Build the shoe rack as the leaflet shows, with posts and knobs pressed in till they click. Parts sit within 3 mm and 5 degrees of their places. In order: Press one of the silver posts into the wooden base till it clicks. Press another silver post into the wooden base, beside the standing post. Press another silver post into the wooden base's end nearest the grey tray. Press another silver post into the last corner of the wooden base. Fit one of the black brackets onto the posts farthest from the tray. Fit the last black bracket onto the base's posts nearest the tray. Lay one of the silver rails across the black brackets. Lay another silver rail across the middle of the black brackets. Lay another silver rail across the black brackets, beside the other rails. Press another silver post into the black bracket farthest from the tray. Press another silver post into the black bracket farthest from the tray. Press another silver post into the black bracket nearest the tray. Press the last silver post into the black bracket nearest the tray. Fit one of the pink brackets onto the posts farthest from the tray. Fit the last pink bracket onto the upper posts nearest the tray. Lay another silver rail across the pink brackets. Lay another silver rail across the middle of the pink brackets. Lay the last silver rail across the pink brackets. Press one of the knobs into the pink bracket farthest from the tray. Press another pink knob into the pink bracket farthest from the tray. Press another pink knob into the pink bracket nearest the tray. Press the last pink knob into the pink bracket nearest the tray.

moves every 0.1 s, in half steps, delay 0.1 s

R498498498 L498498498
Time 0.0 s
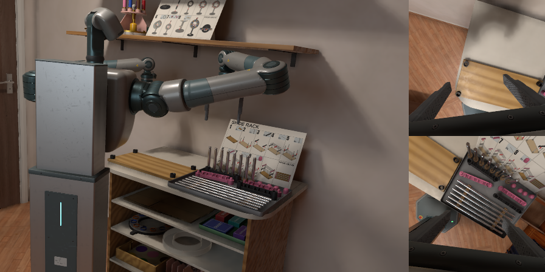C511 R524561649500600500599500483128e558505572 L426578752500600500599500483128e347524722

B501502495
B502509482
B504517465
B507525450
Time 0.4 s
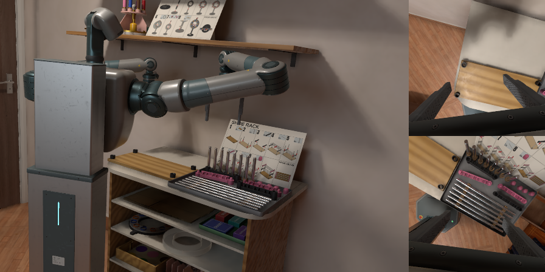C511 R524561645500600500598500480128e556505569 L430578752500600500598500480128e348524724

B509530440
B509533434
B509533433
B509530437
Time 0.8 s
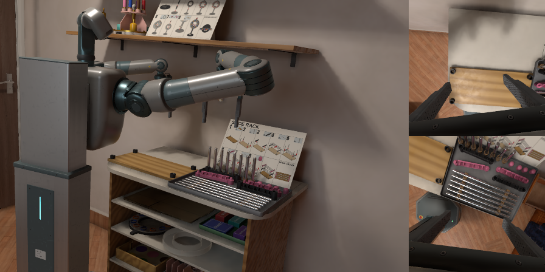C511 R519561628500600500593500463128e539504548 L446578749500600500593500462128e361524736

B508525447
B505519461
B503511477
hold
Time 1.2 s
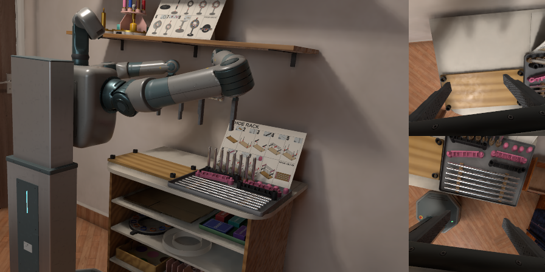C511 R515561614500600500586500450128e521505531 L459578745500600500586500450128e375524745

hold
hold
hold
hold
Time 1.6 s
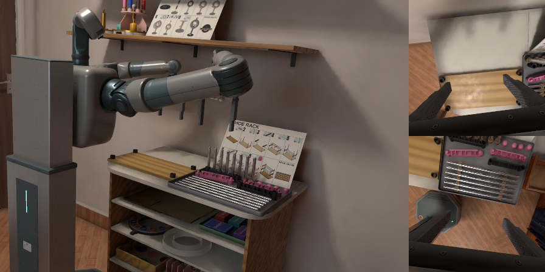C511 R515561613500600500586500449128e519505529 L460578744500600500586500449128e376524745

hold
hold
hold
hold
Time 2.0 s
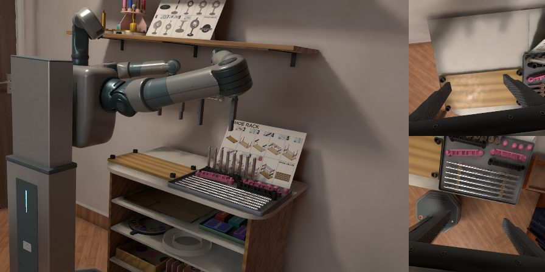C511 R514561613500600500586500449128e519505529 L460578745500600500586500449128e376524745

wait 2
R496500501500504502500
R496504501502506502500
R496508503503510504500e506516501
R496510503505512503500e508526501
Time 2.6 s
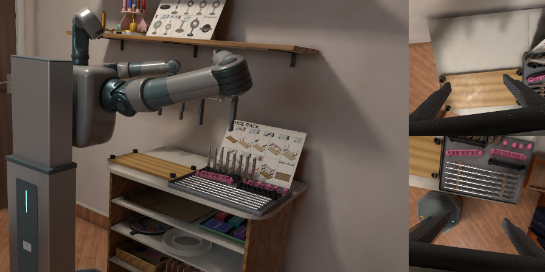C511 R514561614499600500586501448128e519505529 L460578745500600500586500449128e376524745

R495514505505516505500e510532502
R493516509505518507500e512536502
R494518511505520509500e513538504
R492520515506522511500e515542506
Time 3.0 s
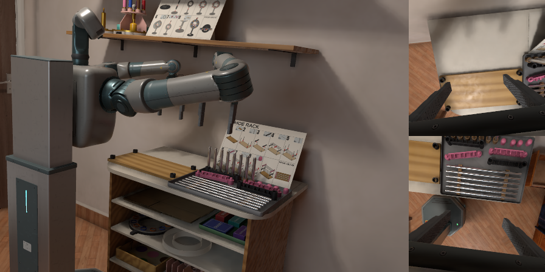C511 R514563615496600503581505441128e520509529 L460578745500600500586500449128e376524745

R491522518506524511500e515546508
R489524522506526511500e518550509
R486526524504528514500e520554513
R484526531504530514500e523556519
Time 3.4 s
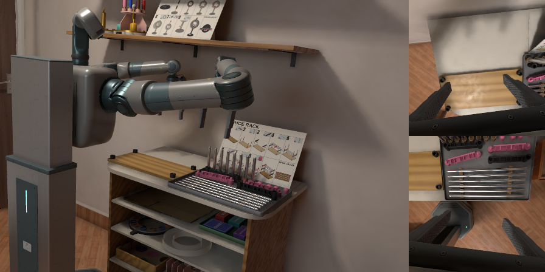C511 R513567618490599507572512431128e522516529 L460578745500600500586500449128e376524745

R483528535504530516500e522552525
R482528539502530516500e525552531
R478526542502530516500e528552534
R477524548500530516500e529552542
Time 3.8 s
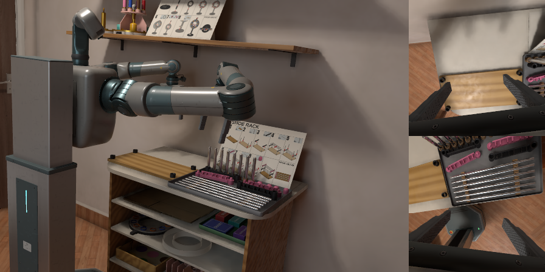C511 R511572623483598512557519420128e525524532 L460578745500600500586500449128e376524745

R474522553498530514500
R472522555496530515500
R470520557496530515500e529536558 Le503502495
R468516557496530513500e529528558
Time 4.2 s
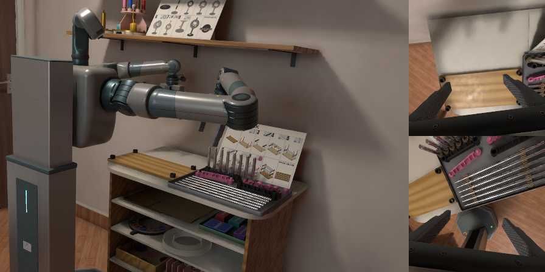C511 R508577631477596514541523412128e530532540 L460578745500600500586500449128e376524745

R469512559494530511500e526518563 Le506502497
R467510560491528509500e529514570
R467508560489528510500e528506575
R466506558489528508500e526498575
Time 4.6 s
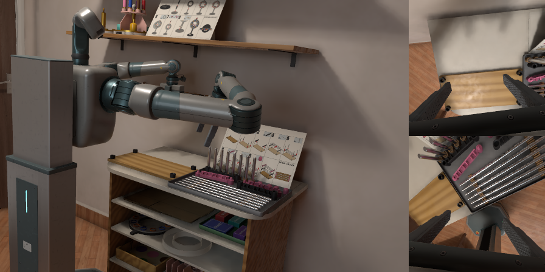C511 R503579641473595515523522405128e534536550 L460578745500600500586500449128e376524745

R468504555488528504500e521488574 Le506500497
R471502551488526500500e519480574 Le506498497
R475498548486526498500e515472575
R476496544485528496500e515468569
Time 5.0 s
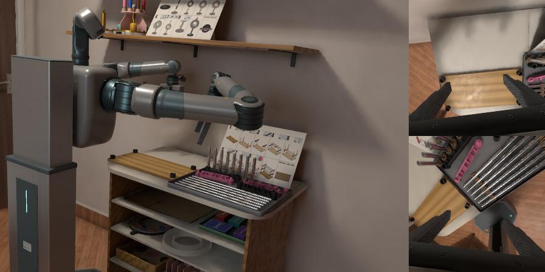C511 R498581651472595513507515401128e538535562 L460578745500600500586500449128e376524745

R480496542487528496500e509462569
R483494537487528494500e506456566
R487494532487528492500e503452562
R490492530488528490500e501448557
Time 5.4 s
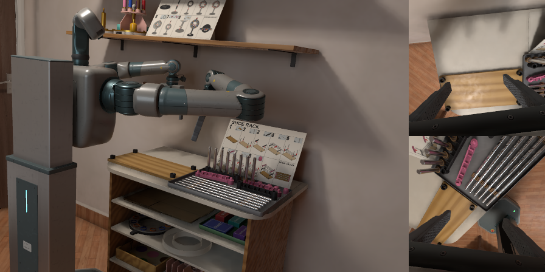C511 R495581658475596509492507401128e540529573 L460578745500600500586500449128e376524745

R496492527488526488500e500448551
R499490522490526487500e495446547
R503488518490526485500e495446543
R504488516492526485500e492444538
